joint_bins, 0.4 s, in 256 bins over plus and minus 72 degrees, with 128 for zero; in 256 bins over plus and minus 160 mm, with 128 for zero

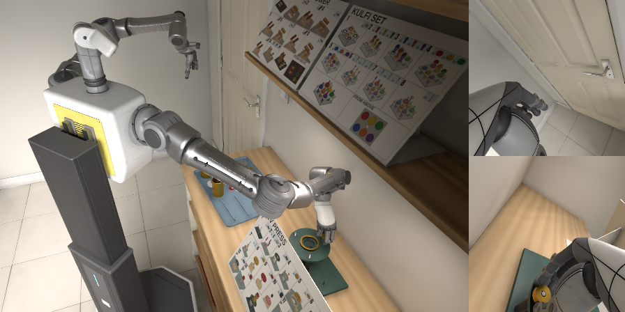R joints -2 73 -6 70 -132 100 -50, 317 -749 118, 0 0 -100, -84 -54 0, 22, tips 15 30 134, 26 69 135, 6 67 135, -11 46 60. L joints 97 47 -71 92 -112 93 -97, 662 82 488, 0 0 -100, -94 -35 0, 104, tips 9 10 133, 25 -112 135, 6 -113 135, -11 -113 131. Torso joints 923. Base. Camera -555 -843 1083, 70 39 -59, 49 -87 1

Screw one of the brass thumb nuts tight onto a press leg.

103 142 129 154 122 89 96 64 128 125 128 128 130 128 128 131 128 128 128 128 128 128 128 128 128 128 128 255 128 128 128 128 128 128 128 128 128 128 128 128 128 128 128 128
